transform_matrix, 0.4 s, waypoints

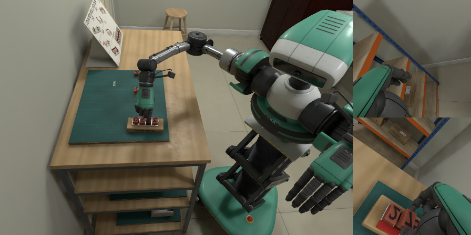R 483 -353 80, 0 -2 -100, 59 81 -1, 18, tips 15 24 124, 16 68 125, 6 45 63, -10 42 56, -22 42 51. L 425 249 331, 0 0 -100, -100 0 0, 96, tips 15 12 123, 21 -106 124, 4 -106 125, -13 -107 122, -28 -104 102. Base. Camera 869 266 816, -47 -53 -71, -80 60 8
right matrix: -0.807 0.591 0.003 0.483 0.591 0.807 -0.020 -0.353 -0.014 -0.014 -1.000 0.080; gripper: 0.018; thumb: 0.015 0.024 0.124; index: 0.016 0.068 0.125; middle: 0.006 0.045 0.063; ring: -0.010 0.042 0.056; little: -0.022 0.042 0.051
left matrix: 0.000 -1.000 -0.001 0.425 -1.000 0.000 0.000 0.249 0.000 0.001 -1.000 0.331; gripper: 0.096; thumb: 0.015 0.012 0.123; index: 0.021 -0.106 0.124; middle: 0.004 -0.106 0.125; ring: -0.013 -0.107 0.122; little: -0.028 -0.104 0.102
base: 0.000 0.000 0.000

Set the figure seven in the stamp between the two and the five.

right matrix: -0.807 0.590 0.004 0.483 0.590 0.807 -0.020 -0.353 -0.015 -0.014 -1.000 0.069; gripper: 0.002; thumb: 0.017 0.035 0.121; index: 0.017 0.057 0.123; middle: 0.006 0.044 0.063; little: -0.021 0.041 0.052
left matrix: 0.000 -1.000 0.000 0.425 -1.000 0.000 0.000 0.249 0.000 0.000 -1.000 0.331
